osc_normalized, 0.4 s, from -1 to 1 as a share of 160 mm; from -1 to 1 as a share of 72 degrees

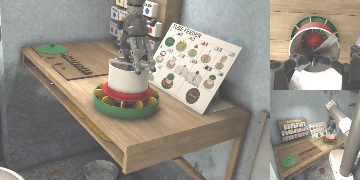R 701 -3 1029, 0 0 -100, 56 -83 0, 22, tips 0 -26 157, 30 107 171, 0 20 159, -30 100 175. Camera 703 -1223 1433, 2 92 -40, 100 2 10

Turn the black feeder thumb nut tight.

[-0.006, -0.002, 0.001, 0.000, -0.001, -0.516, 0.91, 0.000, 0.006, 0.003, 0.000, -0.021, 0.004, 0.000, 0.000, 0.000, 0.000, -0.007, 0.004]
